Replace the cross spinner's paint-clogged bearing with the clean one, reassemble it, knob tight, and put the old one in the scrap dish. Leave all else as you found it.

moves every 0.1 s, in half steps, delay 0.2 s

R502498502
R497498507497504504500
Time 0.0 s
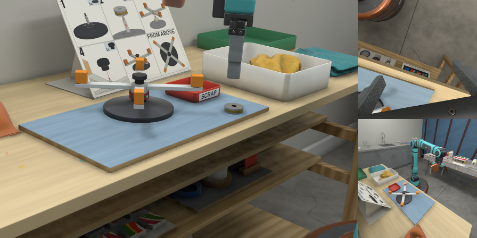C521 R529564491500600500487500401110

R491500517497510507500
R474504538491524515500
R457510565485544524500
R440512590479568533500
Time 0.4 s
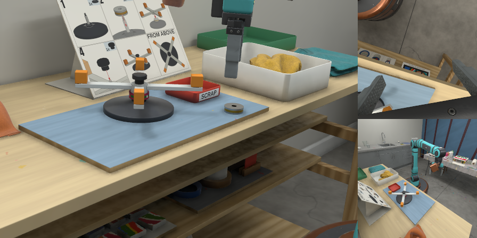C521 R527564493497600498482498402110

R430516607475588536460
R425516612472604531460
R427516614471612523460
R429518613471616511500
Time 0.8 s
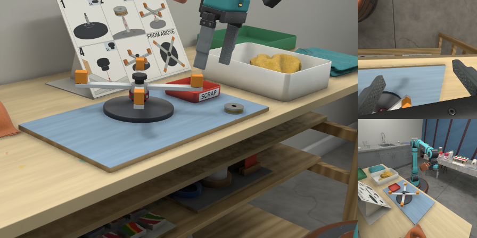C521 R517567507478597491445480419110

R434516609471618503500
R438518608472618499500
R441518607470618496465
R441520605471618494500
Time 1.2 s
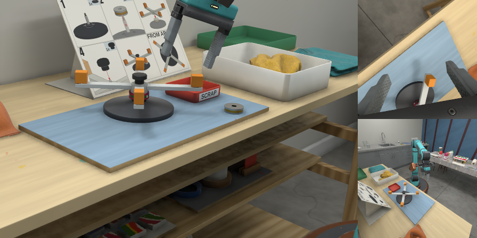C521 R506570525469595493410468472070

R441520605468618496500
R441522607471618494500
R440522609471618490500
R442524611475616483500
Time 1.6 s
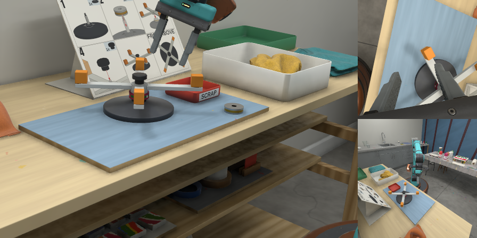C521 R496573541468595497412471538056

R441528615477616473500
R443530615481606464500
R448532610486594459500
R458530592491572462500
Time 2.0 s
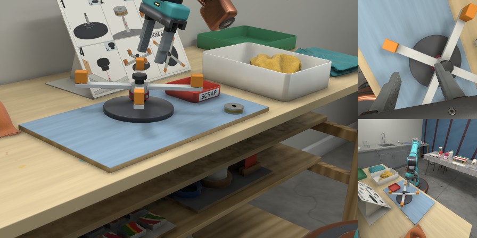C521 R487578559480598501451489586056

R471526566496550471500
R484518540498530481500
R494510519
hold
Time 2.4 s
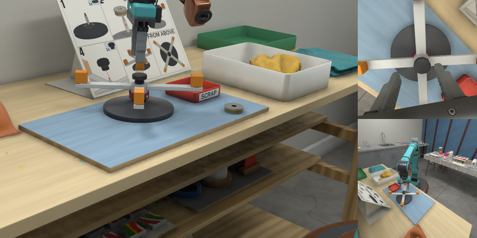C521 R481582571498600500481500598056

hold
hold
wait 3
R502496500
hold
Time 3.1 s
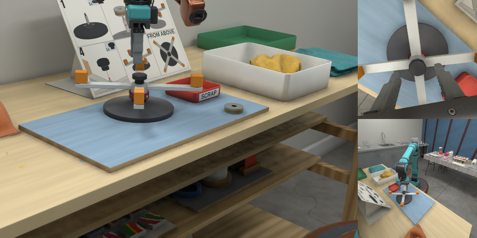C521 R481583573500600500483500599056

hold
R502496498
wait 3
R506504501
R510512500
R514528501
R516542499
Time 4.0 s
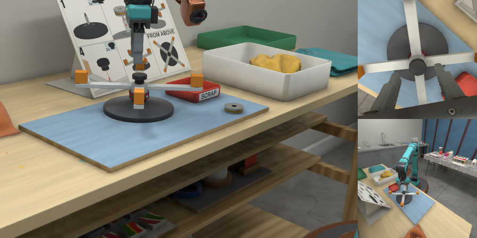C521 R481584572500600500483500599056

R512548500
R508544500
R504536501
R502526500
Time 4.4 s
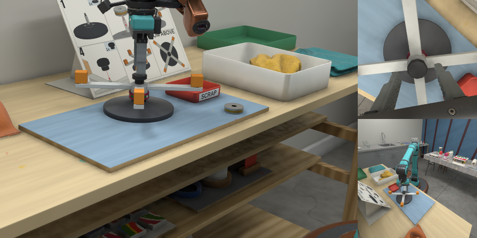C521 R483591572500600500483500599056

R502516500
R502508498500500500460
R502502498500500500460
R502500498500500500460
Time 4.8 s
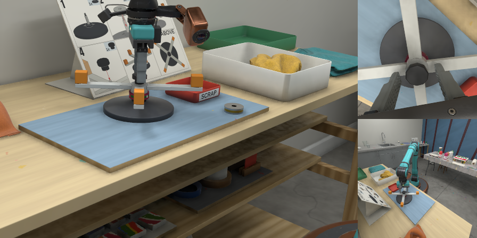C521 R483595573500600500483500599054

R500498500500500500465
R500498500500494500500
R502498500500464500500
R502498500500426500500
R502498500500390500500
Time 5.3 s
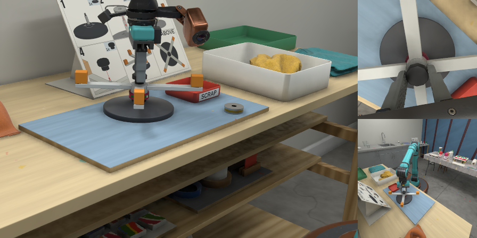C521 R483595572500600500482500598033

R502498500500368500500
R502498498500358500500
R502498498500354500500
R502498498500354500500
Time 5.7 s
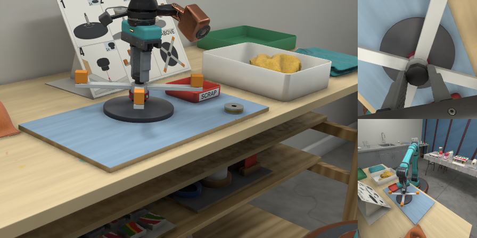C521 R483595573500600500431500572033

R502498498500354500500
R502498498500354500500
R502498498500354500500
R502498498500354500500
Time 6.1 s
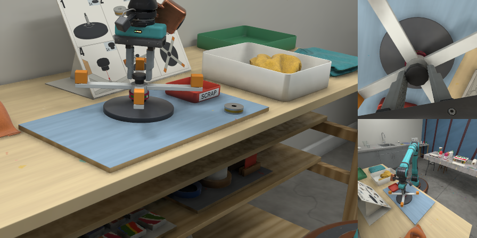C521 R483595573500600500400500500033

R504498499500354500500
R504498499500352500500
R504498499500352500500
R504498499500352500500
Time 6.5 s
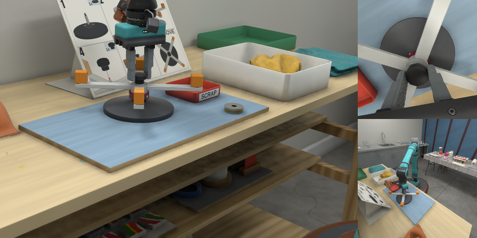C521 R483595573500600500431500427033

R504498499500354500500
R504498499500354500500
R504498499500354500500
R504498501500354500500
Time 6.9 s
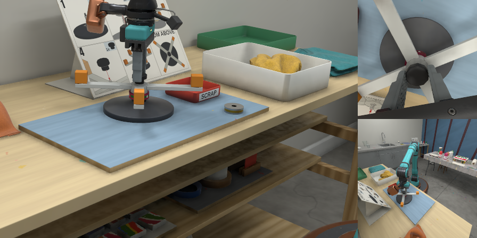C521 R483595572500600500506500400033

R504498501500354500500
R504498501500354500500
R504498501500354500500
R504498501500352500500
